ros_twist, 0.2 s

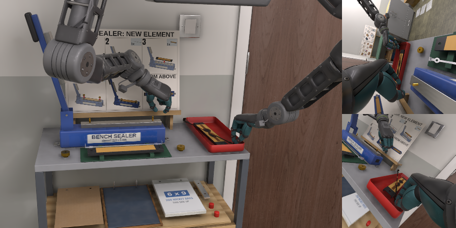R 142 -200 32, 31 16 -94, 88 32 34, 0, tips 16 43 123, 16 55 125, 7 45 63, -10 43 56. L 287 41 108, 52 -19 -84, 41 91 5, 9, tips 15 -30 124, 15 -64 125, 7 -44 74, -10 -41 66. Base. Camera -1015 331 504, 93 -23 -29, -23 -97 4

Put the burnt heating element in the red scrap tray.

right_twist: {linear: {x: 0.003, y: -0.006, z: 0.001}, angular: {x: 0.17, y: 0.19, z: -0.65}}
right_gripper: {position: 0.000}
right_thumb: {thumb_x: 0.000, thumb_y: 0.000, thumb_z: 0.000}
right_index: {index_x: 0.000, index_y: 0.000, index_z: 0.000}
right_middle: {middle_x: 0.000, middle_y: 0.000, middle_z: 0.000}
right_ring: {ring_x: 0.000, ring_y: 0.000, ring_z: 0.000}
left_twist: {linear: {x: -0.047, y: 0.082, z: 0.031}, angular: {x: -0.02, y: 0.31, z: 0.57}}
left_gripper: {position: 0.009}
left_thumb: {thumb_x: 0.000, thumb_y: 0.000, thumb_z: 0.000}
left_index: {index_x: 0.000, index_y: 0.000, index_z: 0.000}
left_middle: {middle_x: 0.000, middle_y: 0.000, middle_z: 0.000}
left_ring: {ring_x: 0.000, ring_y: 0.000, ring_z: 0.000}
cmd_vel: {linear: {x: 0.000, y: 0.000}, angular: {z: 0.00}}
